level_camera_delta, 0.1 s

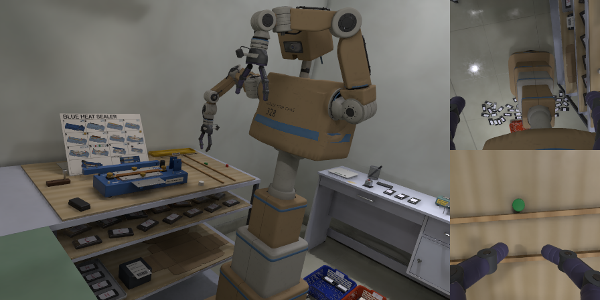R -52 479 1792, 0 100 -1, 60 0 -80, 35, tips 0 -26 146, 0 25 147. L 103 74 1093, 0 100 0, -59 0 81, 126, tips 0 75 146, 0 -74 147. Base. Camera 600, 4 25 97, 99 -15 0

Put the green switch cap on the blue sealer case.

R518528528500489500499t500500500i500500500 L500500500 B500500500
